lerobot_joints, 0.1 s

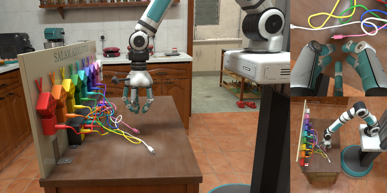R joints -9 34 112 6 31 115, 550 94 895, 4 6 -100, -36 -93 -7, 33, tips 0 -24 147, 24 -7 147, 15 20 147, -14 20 147, -23 -8 147. Torso joints 722. Base. Camera 515 908 1184, 1 -96 -28, -100 0 -4
{"j1.pos": -9.2, "j2.pos": 33.7, "j3.pos": 112.5, "j4.pos": 5.7, "j5.pos": 31.3, "j6.pos": 115.3, "grip.pos": 21, "thumb_x.pos": 0.0, "thumb_y.pos": -24.3, "thumb_z.pos": 146.8, "index_x.pos": 23.7, "index_y.pos": -7.4, "index_z.pos": 146.7, "middle_x.pos": 14.7, "middle_y.pos": 20.2, "middle_z.pos": 146.8, "ring_x.pos": -14.5, "ring_y.pos": 19.9, "ring_z.pos": 146.6, "little_x.pos": -23.0, "little_y.pos": -7.6, "little_z.pos": 146.5, "t1.pos": 722.1, "forward.pos": 0.0, "left.pos": 0.0, "turn_left.pos": 0.0}

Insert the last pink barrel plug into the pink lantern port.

{"j1.pos": -9.1, "j2.pos": 38.1, "j3.pos": 108.5, "j4.pos": 7.1, "j5.pos": 35.2, "j6.pos": 124.9, "grip.pos": 21, "thumb_x.pos": 0.0, "thumb_y.pos": -24.9, "thumb_z.pos": 147.1, "index_x.pos": 23.8, "index_y.pos": -7.6, "index_z.pos": 146.8, "middle_x.pos": 15.2, "middle_y.pos": 20.6, "middle_z.pos": 146.8, "ring_x.pos": -14.4, "ring_y.pos": 19.9, "ring_z.pos": 146.7, "little_x.pos": -22.8, "little_y.pos": -7.4, "little_z.pos": 146.2, "t1.pos": 722.1, "forward.pos": -0.1, "left.pos": 0.0, "turn_left.pos": 0.0}
